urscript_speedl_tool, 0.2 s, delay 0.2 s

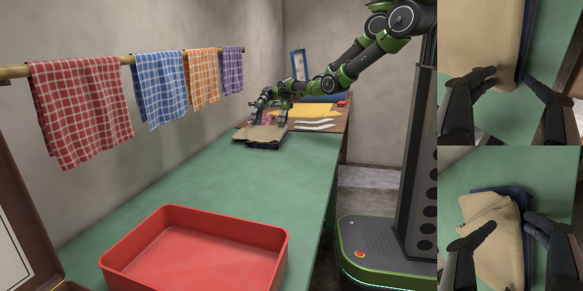R 179 449 1643, -41 84 -34, 38 50 78, 45, tips 0 -32 146, 12 30 147, -12 31 147. L 344 456 1567, -23 93 -29, 42 36 83, 45, tips 0 32 145, 12 -31 147, -12 -31 147. Base. Camera 521, -3 33 94, 100 10 0

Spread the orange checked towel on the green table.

speedl(in_tool([0.007, -0.018, -0.056, 0.02, 0.10, -0.06]), a=5) # right
rq_move(163) # right
set_thumb([0.000, 0.000, 0.000]) # right
set_index([0.000, 0.000, 0.000]) # right
set_middle([0.000, 0.000, 0.000]) # right
speedl(in_tool([0.002, -0.017, -0.053, -0.04, 0.13, -0.03]), a=5) # left
rq_move(163) # left
set_thumb([0.000, 0.000, 0.000]) # left
set_index([0.000, 0.000, 0.000]) # left
set_middle([0.000, 0.000, 0.000]) # left
set_base([0.000, 0.000, 0.00])
